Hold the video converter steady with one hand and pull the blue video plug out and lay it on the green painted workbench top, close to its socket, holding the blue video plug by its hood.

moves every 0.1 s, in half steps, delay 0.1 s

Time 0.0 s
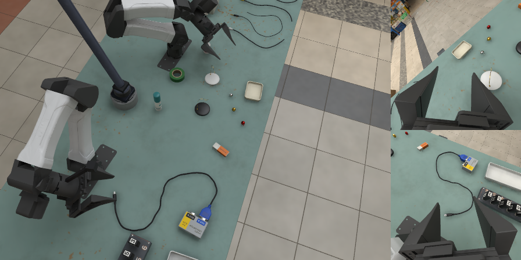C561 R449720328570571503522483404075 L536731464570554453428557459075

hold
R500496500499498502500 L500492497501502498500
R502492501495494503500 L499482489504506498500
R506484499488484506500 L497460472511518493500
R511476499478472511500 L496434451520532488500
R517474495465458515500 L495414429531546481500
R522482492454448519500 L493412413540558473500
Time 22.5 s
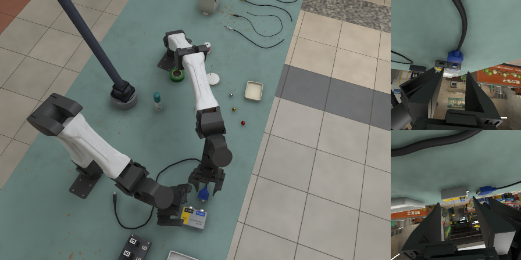C561 R494753315568572486520500598072 L510747330484567428597496474050

R429390531 L520424575
R415442542508496512500 L525452584515504504500
R408492547513496518500 L530456578506502502500
R422518543 L529448554
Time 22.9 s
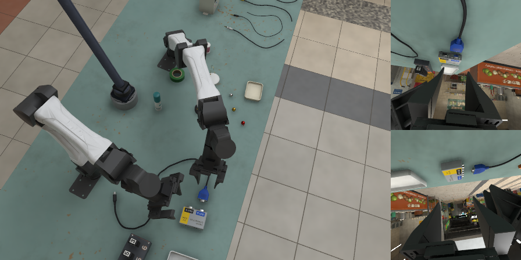C561 R489736316571569484520502598072 L512739336483570431597498474050

L517448527490504497500
hold
hold
R481514511505498507500
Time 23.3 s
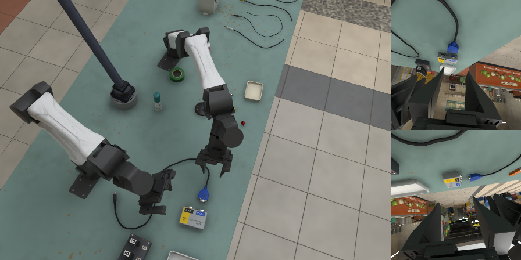C561 R483738320567573488519499598072 L516735341484570431597498475050

hold
R487508507
hold
hold
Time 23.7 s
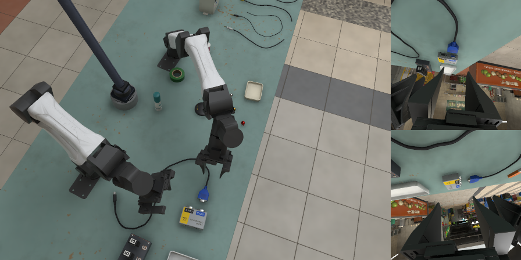C561 R482738320566574488519499598072 L516736341483570431597498475050

hold
hold
hold
hold
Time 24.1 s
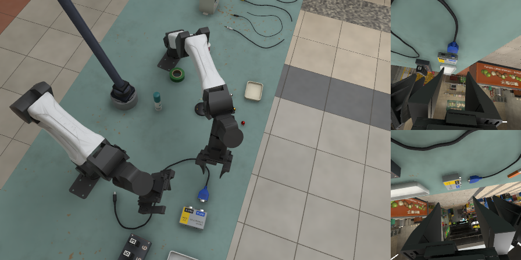C561 R482738320566574488519499598072 L516736341483570431597498475050

done
